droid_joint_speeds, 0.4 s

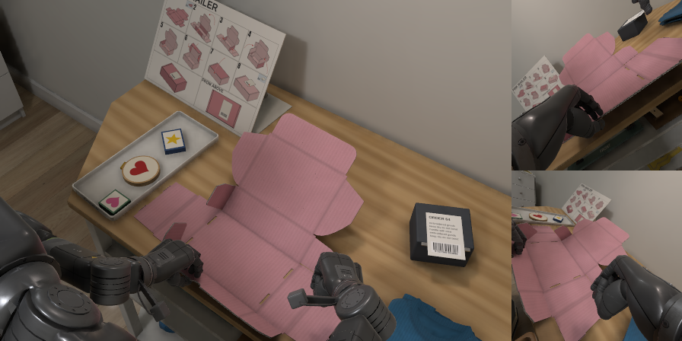R joints 44 78 -59 98 124 -40 -42, 434 -331 126, 0 33 -94, 77 60 21, 0, tips 21 44 81, 17 48 124, 7 43 75, -10 40 66, -22 39 60. L joints 18 0 -76 109 -36 -97 67, 316 -99 47, 30 0 -95, -95 0 -30, 6, tips 15 -35 125, 21 -57 125, 4 -55 126, -12 -54 122, -28 -57 109. Torso joints 333. Base. Camera -38 -626 1047, 49 46 -74, 68 -73 -1

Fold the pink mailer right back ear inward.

[0.00, 0.00, 0.00, 0.00, 0.00, 0.00, 0.00, 1.00, 0.000, 0.000, 0.000, 0.000, 0.000, 0.000, 0.000, 0.000, 0.000, 0.000, 0.000, 0.000, 0.000, 0.000, 0.000, 0.02, -0.02, 0.07, 0.00, 0.09, -0.01, -0.05, 1.00, 0.004, -0.027, -0.010, -0.001, 0.013, -0.005, 0.000, 0.007, -0.004, 0.000, 0.005, -0.002, 0.000, 0.011, 0.000, 0.000, 0.000, 0.000, 0.000]
